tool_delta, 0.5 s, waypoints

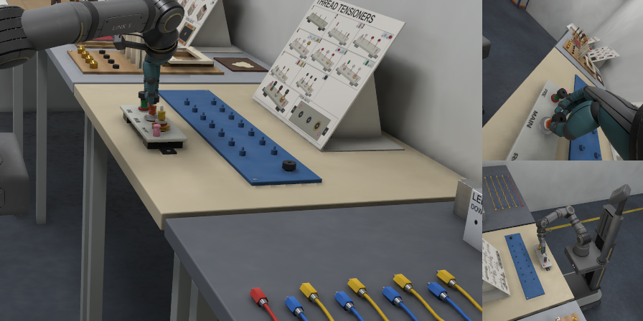R -149 394 1579, 0 100 0, -9 0 100, 16, tips 13 25 104, 20 52 105, 5 56 105. Base. Camera 470, 3 31 95, 100 -8 0

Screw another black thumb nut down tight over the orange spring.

R499499502501500533486t501514495i499494498m500493497 B500500500
